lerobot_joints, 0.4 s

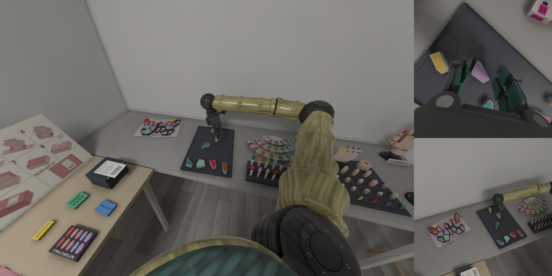R joints 105 75 73 108 -97 -101 -33, 628 -558 861, -13 -28 -95, -90 44 0, 54. Torso joints 529. Base. Head -39 39. Camera 117 -55 1390, 61 -49 -62, -62 -78 0
{"j1.pos": 104.9, "j2.pos": 75.4, "j3.pos": 73.0, "j4.pos": 107.9, "j5.pos": -97.0, "j6.pos": -101.5, "j7.pos": -32.7, "grip.pos": 48, "t1.pos": 529.3, "forward.pos": 0.0, "left.pos": 0.0, "turn_left.pos": 0.0, "pan.pos": -38.5, "tilt.pos": 38.6}

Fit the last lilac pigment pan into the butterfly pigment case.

{"j1.pos": 104.9, "j2.pos": 75.4, "j3.pos": 72.8, "j4.pos": 107.6, "j5.pos": -96.5, "j6.pos": -101.9, "j7.pos": -30.7, "grip.pos": 48, "t1.pos": 529.4, "forward.pos": -0.1, "left.pos": 0.0, "turn_left.pos": 0.0, "pan.pos": -38.4, "tilt.pos": 38.6}
